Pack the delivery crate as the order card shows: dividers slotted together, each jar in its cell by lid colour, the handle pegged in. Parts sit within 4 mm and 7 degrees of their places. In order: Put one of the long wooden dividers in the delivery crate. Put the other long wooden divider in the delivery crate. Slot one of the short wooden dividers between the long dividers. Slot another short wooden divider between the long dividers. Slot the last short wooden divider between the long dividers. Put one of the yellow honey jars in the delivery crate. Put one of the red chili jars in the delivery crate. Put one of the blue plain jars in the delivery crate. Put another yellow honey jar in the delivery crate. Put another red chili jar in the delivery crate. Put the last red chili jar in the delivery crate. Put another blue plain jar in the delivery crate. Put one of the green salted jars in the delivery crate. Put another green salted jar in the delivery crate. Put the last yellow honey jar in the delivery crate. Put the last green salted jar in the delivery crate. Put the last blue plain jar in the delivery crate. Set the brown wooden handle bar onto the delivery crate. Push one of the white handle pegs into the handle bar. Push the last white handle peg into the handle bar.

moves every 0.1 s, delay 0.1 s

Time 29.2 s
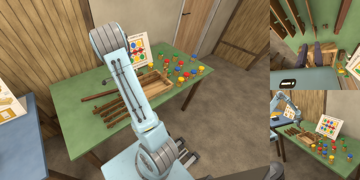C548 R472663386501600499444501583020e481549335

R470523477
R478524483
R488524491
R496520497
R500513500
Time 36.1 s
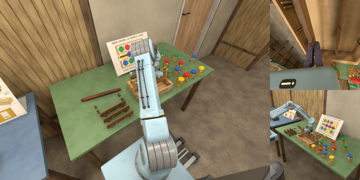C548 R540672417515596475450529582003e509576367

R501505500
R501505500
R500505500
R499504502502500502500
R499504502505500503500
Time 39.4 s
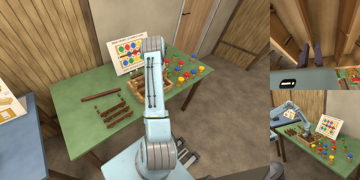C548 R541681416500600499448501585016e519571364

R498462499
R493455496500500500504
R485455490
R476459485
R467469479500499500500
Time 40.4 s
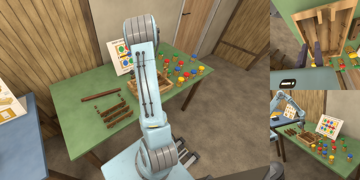C548 R514652399500600499446501584020e505546342

R456505471500498500500
R457508471
R459512473
R459515473500499500500
R459519473
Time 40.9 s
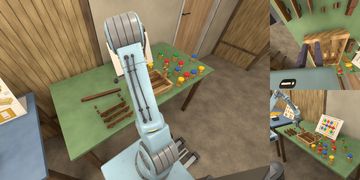C548 R489657382500600499445501583020e490542331

R459521473
R461521473500499500500
R462521474
R468522478
R476524484
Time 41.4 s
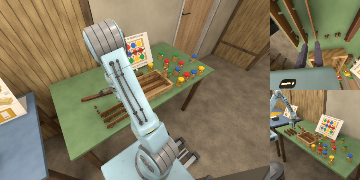C548 R470668369500600500444501583020e479546328

R488523492
R496521497
R499513499
R500505500
R500501500500499500500
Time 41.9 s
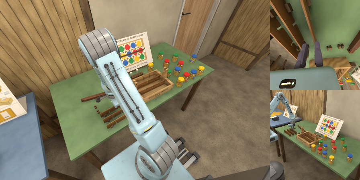C548 R465678366500600499444501583020e472552332

hold
R500500500
hold
hold
R499507500
R499514500499500501500
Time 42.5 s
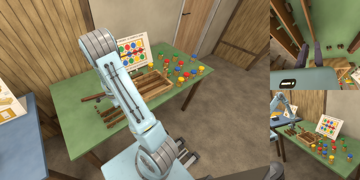C548 R465679366501600499443501582020e472553333

R499517500
R500515500
R500510499
R501505499
hold
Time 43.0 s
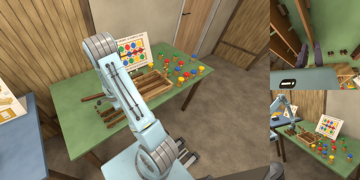C548 R465685366500600499443501582020e472558338

R500501500
R500500500500500500480
R500500500
hold
hold
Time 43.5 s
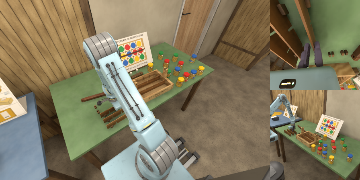C548 R465686365500600499443501582004e472558338

hold
hold
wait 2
R500488500
R500474501
R502461502
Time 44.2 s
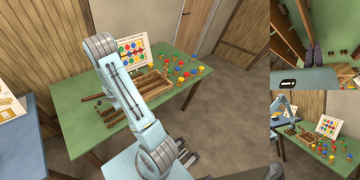C548 R465682365500600499443501582003e473554334

R505454505500499500500
R510454509500496499500
R515458514500491498500
R519468518499483496500
R523476521499476495500
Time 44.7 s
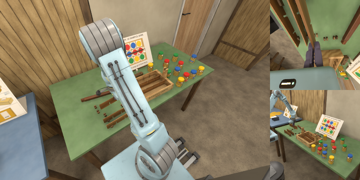C548 R469661370501600499437501578003e479543324

R526481525499474495500
R529483527499473494500
R531484529499473494500
R531487530499473495500
R533489531499472495500
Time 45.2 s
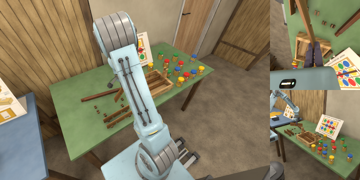C548 R485649385512599499407511535003e490541329

R532492530499473494500
R531494530500473494500
R531497530500472495500
R530500528499472495500
R528503526499473494500
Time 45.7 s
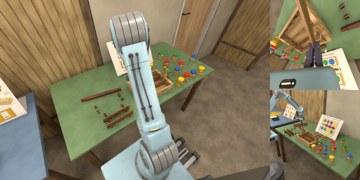C548 R502645401520598506404521483003e499543336

R522508521499475495500
R518512517500479496500
R514520514500487498500
R511527511
R508531507
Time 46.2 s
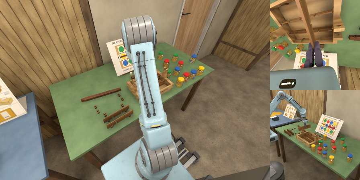C548 R513653411524596512418526450003e503550345

R504532503
R501529501
R500523500
R500513499
R500505499
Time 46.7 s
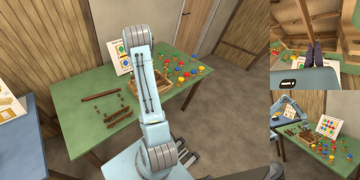C548 R515668412523596512418526450003e502557352

hold
R500500500
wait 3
R499505501500500499500
R499509502500499498500
R499509502
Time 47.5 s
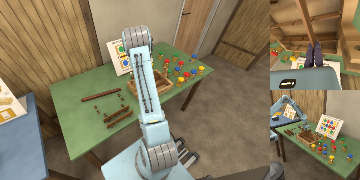C548 R515669412524596512418527450003e501558353

R499505501
R500503500
R501503498
R501504499
R500505501
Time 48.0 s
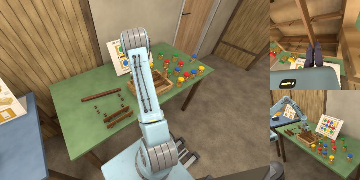C548 R515672413525596513418528449003e500560354

R499505501
R499505500
R499504499499500502500
R498504499497500504500
R500505500494500509500
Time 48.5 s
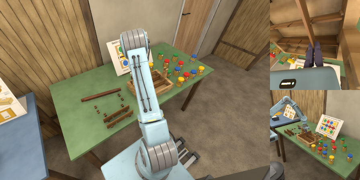C548 R514674413524596512418526449003e502561356

R503506501492500513500
R504503502492500514500
R504501502493500512500
R503501502496500507500
R502500501498501503500
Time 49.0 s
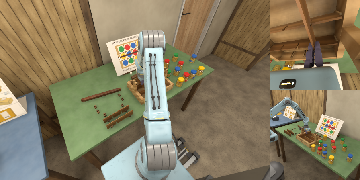C548 R516676413503600499415502447003e520564360

hold
R500500500500500500500
hold
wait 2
R500505500
R500510500
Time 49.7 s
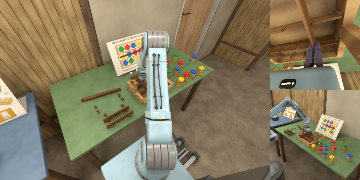C548 R516676413502600498415501448003e520564360

R500513500
R501514500
R501513500
R501511500
R500508500
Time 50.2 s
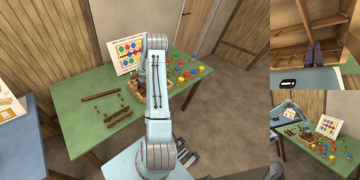C548 R516683413502600498415500448003e520568363

R500504501500500500510
hold
hold
R501501500
hold
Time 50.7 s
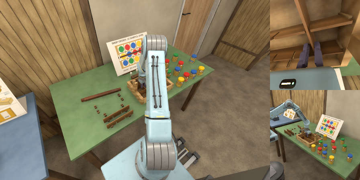C548 R516684413502600498415500448016e520569364

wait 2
R500499500
R499495499
R499484499
R499472500
R499459500
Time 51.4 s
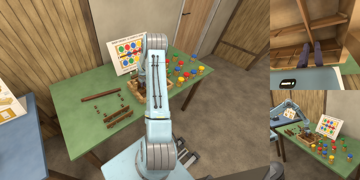C548 R516678413502600498415501448016e520565361

R498450499
R494447493
R489451487500502500504
R484463481500512500500
R481475476500523500500
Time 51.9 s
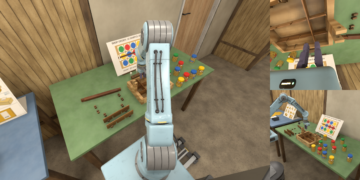C548 R512654409502600499413501451019e519551350

R477486470500529500500
R473493465500530500500
R472500463500529500500
R470505461500530500500
R471511461500530500500
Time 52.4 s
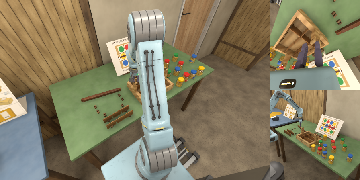C548 R497649389501600499400501509020e505540333

R471516461500529500500
R471522462500528500500
R472527461500529500500
R473531462500528500500
R473532463501527500500
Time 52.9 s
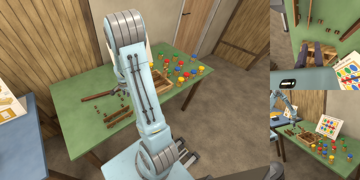C548 R481662368501600499420501559020e490541328

R475529467501526500500
R479527471500524501500
R487525482500514501500
R495522492
R499514498
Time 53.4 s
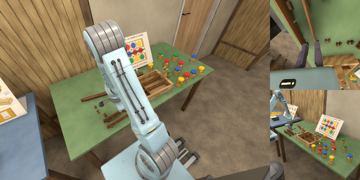C548 R472676356501600500443500582020e479546329

R499506499499500500500
R499501500
hold
hold
hold
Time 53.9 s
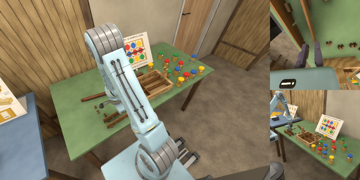C548 R472678356501600499443501582020e478549332

hold
R500507500
R500514501
R500516501500500501500
R500514500
R501509499
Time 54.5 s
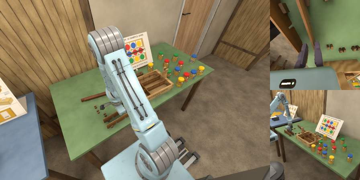C548 R472684356500600499443500582020e478554338

R500505499
hold
hold
R500500500500500500480
hold
hold
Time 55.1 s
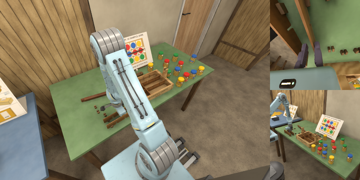C548 R472685355500600499443500582018e478554339

hold
hold
hold
hold
hold
R500487500
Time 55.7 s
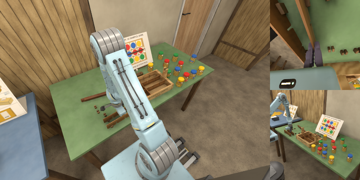C548 R472685355500600499443500582003e478554339

R500473500
R501459501
R502452503
R506449508e517470463
R512450514500498499500
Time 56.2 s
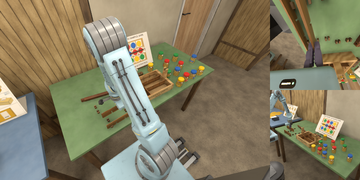C548 R473664357500600500443500582003e483540322

R518458521499489497500
R521469526499479495500
R527477533499474494500
R532482537499472494500
R534488539499473495500
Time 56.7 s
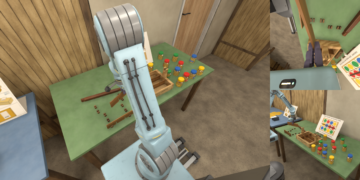C548 R485648370507600499420506560003e491535318

R535493541499473495500
R537498543499472494500
R536503543500472494500
R535507542500473494500
R535511541499474495500
